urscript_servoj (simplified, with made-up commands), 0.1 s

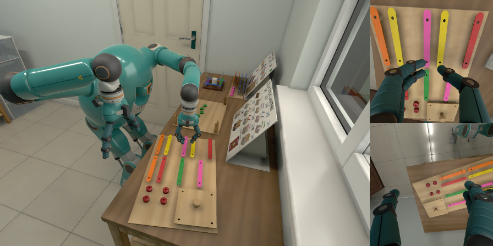R joints 116 122 -67 111 113 -104 -70, 365 -470 251, 0 0 -100, 0 100 0, 126, tips 0 -75 146, 12 74 147, -12 74 147. L joints 128 2 -77 48 -85 89 88, 493 -205 90, 0 -1 -100, 96 27 0, 23, tips 0 21 145, 12 -19 146, -12 -19 147. Torso joints 345. Base. Camera 734 -857 666, -30 76 -57, 92 38 3
right: servoj([2.0297, 2.1312, -1.1763, 1.9327, 1.9707, -1.8154, -1.2216])
right: rq_move(0)
right: set_thumb([0.000, -0.075, 0.146])
right: set_index([0.012, 0.074, 0.147])
right: set_middle([-0.012, 0.074, 0.147])
left: servoj([2.2392, 0.0434, -1.3489, 0.8315, -1.4872, 1.5551, 1.5400])
left: rq_move(209)
left: set_thumb([0.000, 0.021, 0.145])
left: set_index([0.012, -0.019, 0.146])
left: set_middle([-0.012, -0.019, 0.147])
set_torso([0.345])
set_base([0.000, 0.000, 0.0000])

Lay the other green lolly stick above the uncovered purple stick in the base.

right: servoj([2.0303, 2.1296, -1.1750, 1.9335, 1.9714, -1.8166, -1.2188])
left: servoj([2.2387, 0.0463, -1.3488, 0.8355, -1.4870, 1.5551, 1.5412])
left: rq_move(210)
set_base([0.002, -0.029, 0.0017])
